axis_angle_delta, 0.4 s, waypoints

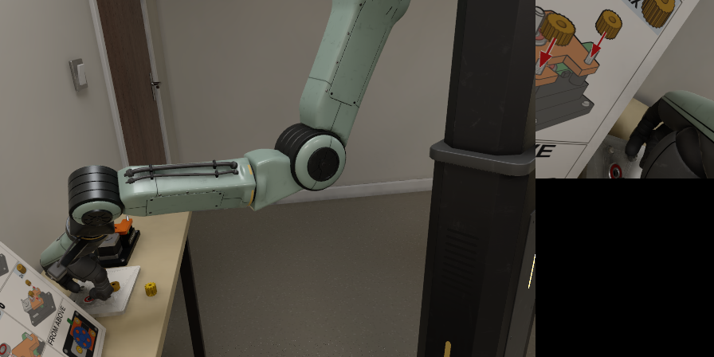R 388 479 865, 9 -23 -97, 92 38 0, 16, tips 23 31 129, 23 81 130, 8 52 89, -13 48 80. Base. Camera -307 644 1313, 69 -62 -36, -68 -73 -6

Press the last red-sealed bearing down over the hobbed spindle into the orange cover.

position: 0.0 0.1 -1.5; rotation: 0.91 0.38 0.17 0.1; gripper: 1.6; thumb: 0.0 -0.1 0.0; index: 0.0 0.1 0.0; middle: 0.0 0.0 0.0; ring: 0.0 0.0 0.0
base: 0.0 0.0 0.0
